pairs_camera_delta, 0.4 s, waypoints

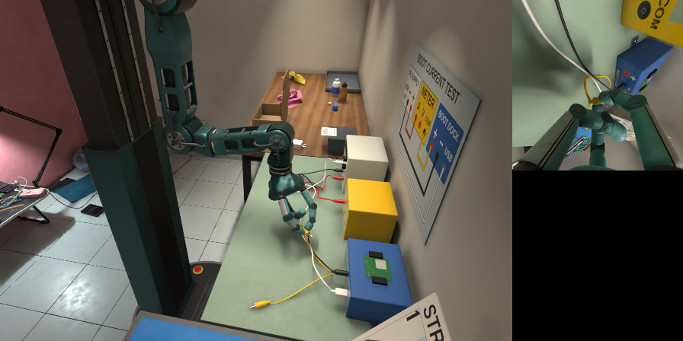R 120 148 801, 38 92 -13, 36 -27 -89, 20, tips 0 29 106, 10 6 150, -12 7 151. Base. Camera 629, -2 -84 -54

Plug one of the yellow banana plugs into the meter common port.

position x=+30 y=-24 z=+23 rotation rx=+1.5 ry=-24.0 rz=-13.2 grip=-15 index index_x=-10 index_y=-6 index_z=-6 middle middle_x=+7 middle_y=-4 middle_z=-4 | base forward=+0 left=+0 turn_left=+0.0
